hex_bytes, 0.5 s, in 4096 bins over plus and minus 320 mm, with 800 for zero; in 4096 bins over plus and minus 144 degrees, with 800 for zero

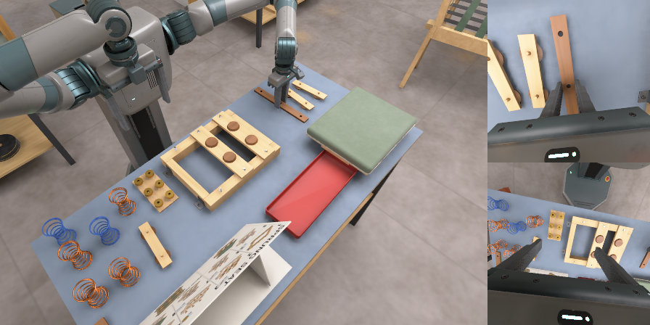R -278 579 586, 0 100 0, 68 0 73, 128. L 136 897 944, 0 100 0, -70 0 -72, 29. Base. Camera 1771, -2 82 58, 100 2 0

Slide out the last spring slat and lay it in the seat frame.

8008008008008008000008058017ED7FF7FE800A70800800800
